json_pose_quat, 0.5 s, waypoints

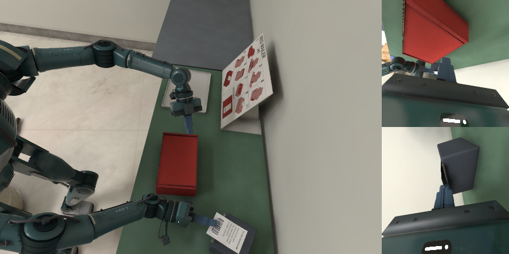R 764 -109 83, 99 -13 -9, -8 3 -100, 0. L 659 211 135, 26 -55 -80, 90 43 0, 0. Base. Camera 648 -332 867, 1 61 -79, 99 8 8
{"right": {"position": [0.764, -0.109, 0.083], "rotation": [0.451, -0.480, 0.560, -0.502], "gripper": 0.000}, "left": {"position": [0.659, 0.211, 0.135], "rotation": [0.268, 0.504, 0.803, -0.171], "gripper": 0.000}, "base": [0.000, 0.000, 0.000]}

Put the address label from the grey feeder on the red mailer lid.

{"right": {"position": [0.742, -0.097, 0.150], "rotation": [0.455, -0.490, 0.556, -0.494]}}
